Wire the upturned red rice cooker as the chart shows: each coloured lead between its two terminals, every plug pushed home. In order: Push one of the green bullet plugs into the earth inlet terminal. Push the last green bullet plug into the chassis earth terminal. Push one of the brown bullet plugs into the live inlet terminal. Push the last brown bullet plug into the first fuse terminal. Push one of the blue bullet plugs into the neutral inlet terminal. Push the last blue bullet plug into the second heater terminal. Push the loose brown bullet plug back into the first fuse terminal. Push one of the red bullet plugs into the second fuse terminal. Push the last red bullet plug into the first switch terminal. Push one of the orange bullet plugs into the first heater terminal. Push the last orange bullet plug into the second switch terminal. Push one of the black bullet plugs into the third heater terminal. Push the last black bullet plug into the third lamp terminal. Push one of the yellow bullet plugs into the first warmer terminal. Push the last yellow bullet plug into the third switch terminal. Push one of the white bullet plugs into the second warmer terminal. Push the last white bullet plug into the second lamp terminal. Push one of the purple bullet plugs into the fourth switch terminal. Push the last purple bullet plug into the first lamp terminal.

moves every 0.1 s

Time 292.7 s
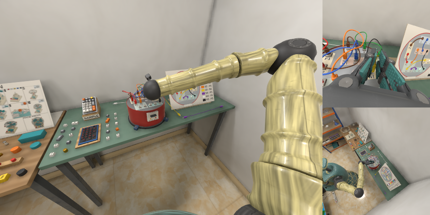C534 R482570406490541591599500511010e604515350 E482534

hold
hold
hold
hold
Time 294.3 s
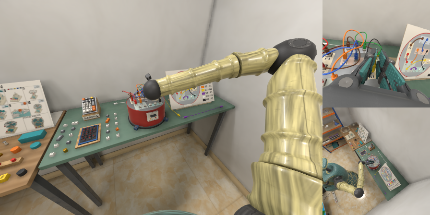C534 R482570406490541591599500511010e604515350 E482534

hold
hold
R500504506
R500509512e500509506
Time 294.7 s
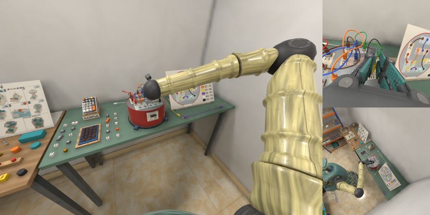C534 R482571407490541591599500511010e604515350 E482534

R499511509
R500509502
R500503497
R500502494
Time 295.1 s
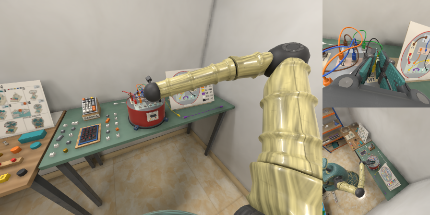C534 R482574410490540591599500511010e604518352 E482534

R501502492
R501502491
R500504492498500500506
R500506493498500500490
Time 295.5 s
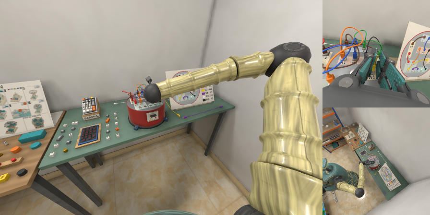C534 R483574408490540591599500510010e604518351 E482534

R500508495
R500509497
R500509499
R500509499
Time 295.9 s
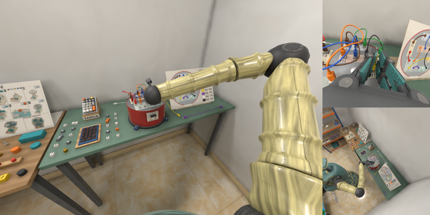C534 R483576407490539591599500510010e603518352 E482534

R500507499
hold
R500505499
R500502499
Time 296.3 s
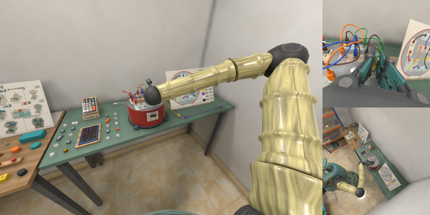C534 R483576407490539592599500510010e603518352 E482534

hold
hold
R500500500500500500500
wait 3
R500500500500500500510
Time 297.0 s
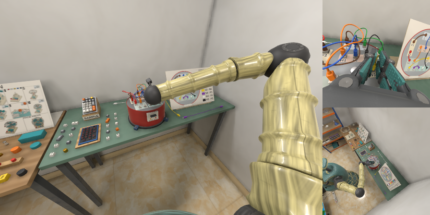C534 R483576407490540591599500511010e604518352 E482534

R500500500500500500507
hold
hold
R500497495499500499500
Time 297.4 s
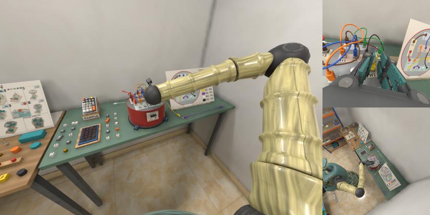C534 R483576407490540591599500511017e604518352 E482534

R501489485498500499500
R502477477495500500500
R504465475489500499500
R511460482483500498500e520485477
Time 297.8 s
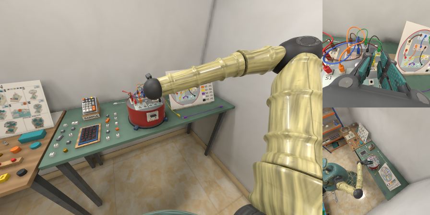C534 R484567399491548587599500511017e607512346 E482534

R525463494480500498500e531497477
R539472505479499499523e539508477
R548484513479497498500e542518480
R551495516479494497500e541526484
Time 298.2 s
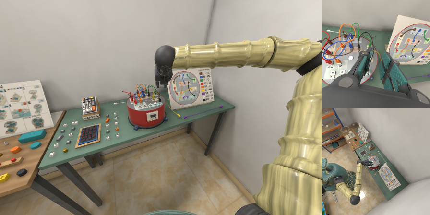C534 R499555400491571569599500513039e622515337 E482534

R550507517480490497500e537531488
R546518517480487496500e530531492
R537531514481486495500e519528498
R527543511481486494500e509524505
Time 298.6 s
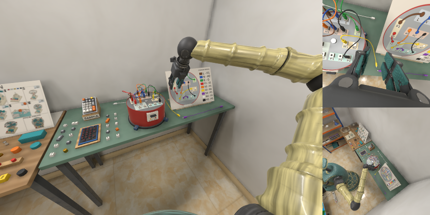C534 R518562407486589543595500531040e635528334 E482534

R517550508481486493500e500518511
R510554505482486492500e491513516
R503555502483485491500e484509520
R499554501484486491500e479508523
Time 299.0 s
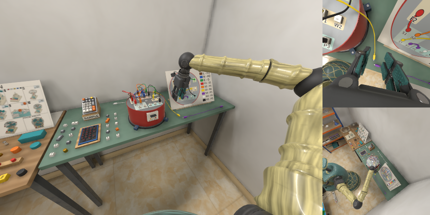C534 R524585410491598515586500551040e633534340 E482534

R497548501486488491500e477506523
R498541500489491492500e481506519
R498529499495495496500e489506512
R499519499
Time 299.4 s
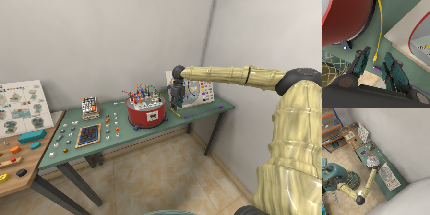C534 R523603410501600499578500562040e625537347 E482534

R500508499500500500500
hold
R499499500
hold
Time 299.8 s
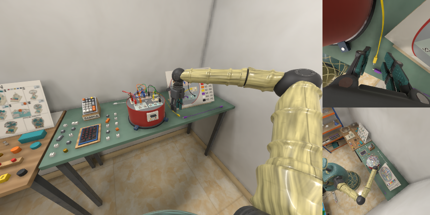C534 R523606410501600499578501562040e625538348 E482534

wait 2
R500501500
R500504501501501500500
R500505501
R500505501501501500500
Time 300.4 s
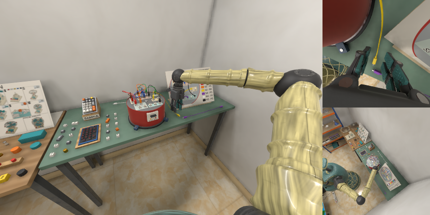C534 R523607410500600499579500562040e625538348 E482534

R500505501501501500481
R500505501
R500505500
R500505500
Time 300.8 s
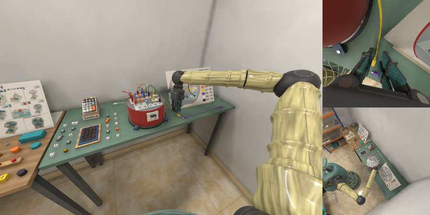C534 R523610411500600500579500561021e625539348 E482534

R500505500
R499505500
R499506499
R500506499
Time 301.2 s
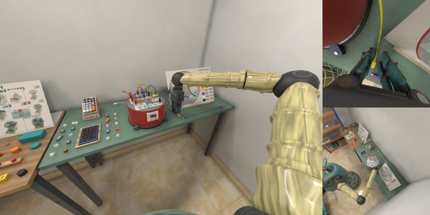C534 R523612411500600500579500561021e625539349 E482534

R500505499
R500505500
R499506500
R499506500e501506501
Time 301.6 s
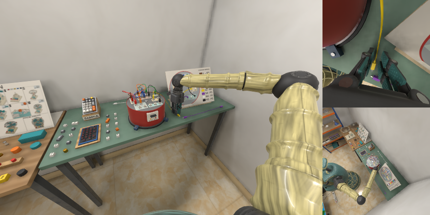C534 R523615411500600500579500561021e625540349 E482534

R500504499
R500503499
R499501500
R499502500
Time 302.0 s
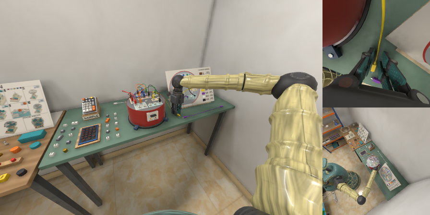C534 R523616411500600500579500561021e625541349 E482534

R500502500
R500502499
R500500500
hold
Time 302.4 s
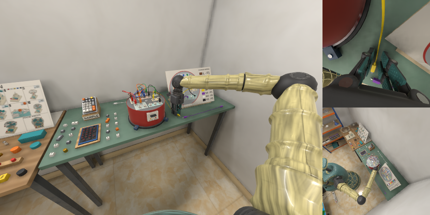C534 R523616411500600500579500561021e625541349 E482534

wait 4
R500500499500500500488
R500499499
hold
hold
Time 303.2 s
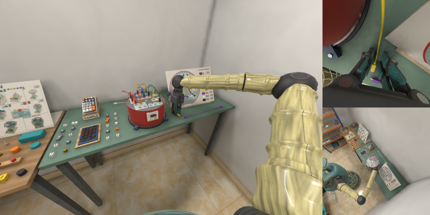C534 R523616411500600500579500561021e625541349 E482534

hold
hold
hold
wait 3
R499484500
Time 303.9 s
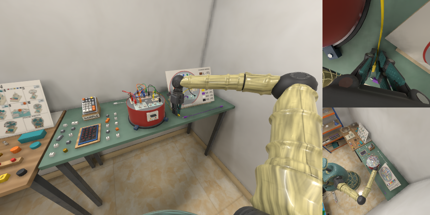C534 R523616411500600500579500561010e625541349 E482534

R499466500501500500500
R497449499504500502500e504486491
R495441499506500504500e507486488
R494437500507500506500e507485487
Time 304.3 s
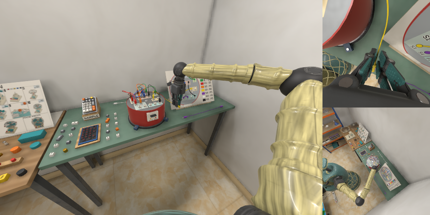C534 R522597411497600505579499561010e627536345 E482534

R492436500508500507500e507485487
R489438500509500507500e504485489
R486438502510500507500e501484490
R482440503510499507500e497484493
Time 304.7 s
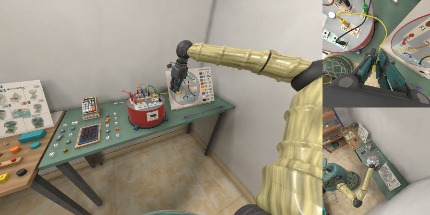C534 R517566411485597520579500561010e629529340 E482534

R477442504511499508500e495484495
R472445506512499509500e492484498
R468448507512498509500e489483500
R462453506512498509500e486484502
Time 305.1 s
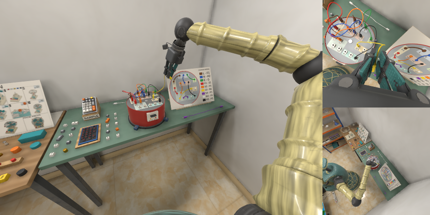C534 R505543413472589535578500563010e625522339 E482534

R456458505512498510500
R450467503513498511500
R447475500514498511500e483489506
R444485496515499512500e483493508
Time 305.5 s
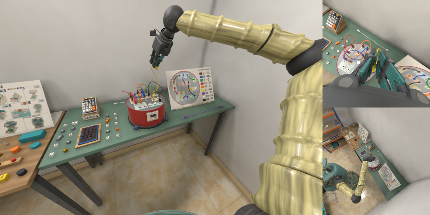C534 R483529414458576550576499565010e617515341 E482534

R442494494515498513500e483495509
R441500492515498513500e481495510
R444506488514498512500e480496510
R455518478512498511500e487502509
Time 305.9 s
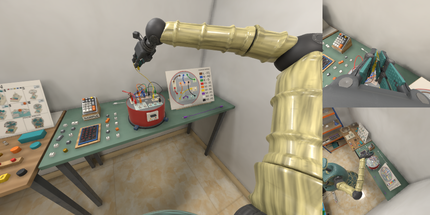C534 R459530409445556562575499566010e608512345 E482534

R471530468510498509500e498507506
R494538460507499507500e512514502
R512543457505499505500e525521498
R521544458504499504500e529526497
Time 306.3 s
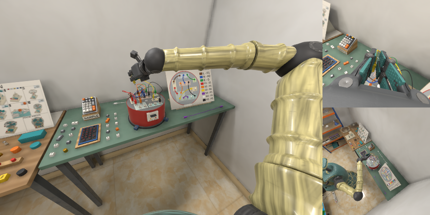C534 R459546392440544567574500567010e612517346 E482534

R522545462503500503500e525528499
R515546473502500502500
R507545484
R503538494
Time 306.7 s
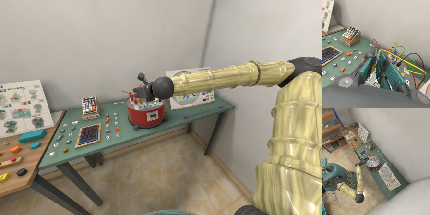C534 R464563382439540568574500567010e619528347 E482534

R501527498
R500513499
hold
R499500500
hold
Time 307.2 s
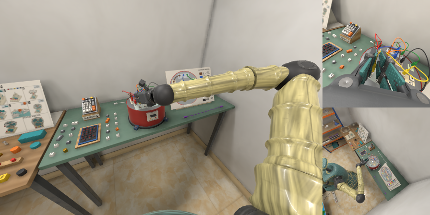C534 R465570382439541568574500567010e619531349 E482534

hold
hold
R496505505
R493510510
R494512508
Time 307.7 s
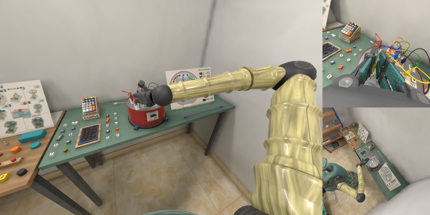C534 R463572384439541568574500567010e617532351 E482534

R499509502
R502504497
R503502496
R504502494
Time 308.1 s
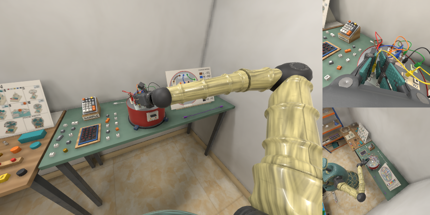C534 R463574385439540568574500567011e617533351 E482534

R505502493
R505504494
R503505495499500499494
R502507497499500499494
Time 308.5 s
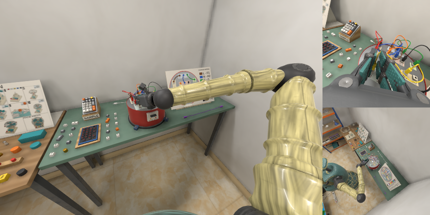C534 R465574383438540568574500567011e619534351 E482534

R500508499499500499494
R500509499
R500509500
R500507500
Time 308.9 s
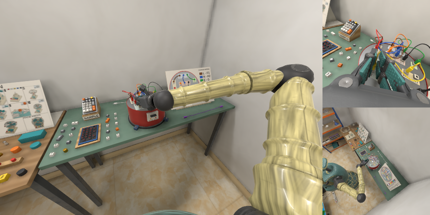C534 R465576383438539568574500567010e619535351 E482534

R500507500
R500505500
R499502500
hold
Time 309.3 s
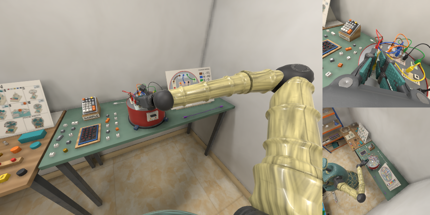C534 R465576383439540568574500567010e619534351 E482534

hold
R500500500500500500500
hold
hold
hold
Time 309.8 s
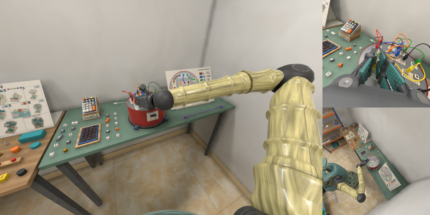C534 R465576383439540568574500567010e619534351 E482534

R499500500500500500510
R499500500500500500507
hold
hold
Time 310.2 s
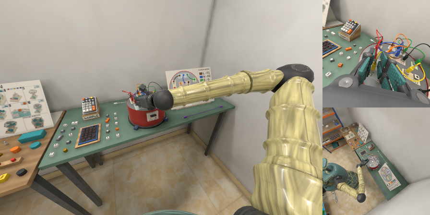C534 R464576383439540568574500567017e619534351 E482534

R501499499
R507494491499501499500
R516487480498502499500
R524477472496508497500
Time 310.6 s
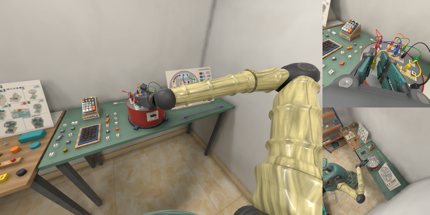C534 R468573379440541568575500566017e622532348 E482534

R527469470492516494500
R511462485489521492500
R490459506488523492504e451443499
R472470526488523494500e434452510
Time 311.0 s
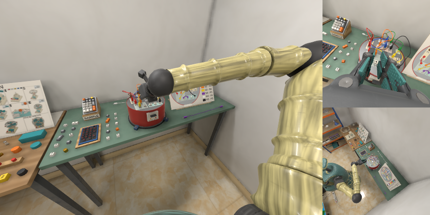C534 R473558373464556575590501544017e613513343 E482534

R462484537488522495500e425463517
R458494543488522496500e422474519
R456498545488522497500e422483519
R457501545488522499500e424492518
